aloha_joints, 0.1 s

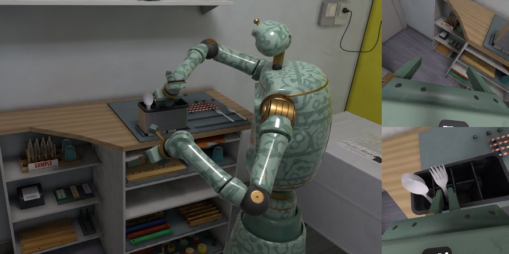R joints 119 6 -112 88 -143 121 -89, 563 -91 140, 41 -51 -76, -79 -61 -1, 15. L joints 18 52 -1 122 -137 69 160, 535 299 93, 71 -41 -57, -49 -87 1, 110. Torso joints 273. Base. Camera 228 1472 782, 11 -90 -42, -99 -15 7
[0.306, 0.913, -0.024, 2.126, -2.400, 1.206, 2.786, 1.00, 2.077, 0.097, -1.962, 1.544, -2.487, 2.105, -1.559, 0.13, 0.273, 0.000, 0.000, 0.000]

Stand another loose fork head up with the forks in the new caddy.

[0.304, 0.913, -0.022, 2.126, -2.399, 1.205, 2.786, 1.00, 2.085, 0.089, -1.959, 1.543, -2.480, 2.112, -1.562, 0.13, 0.273, 0.000, 0.000, 0.000]
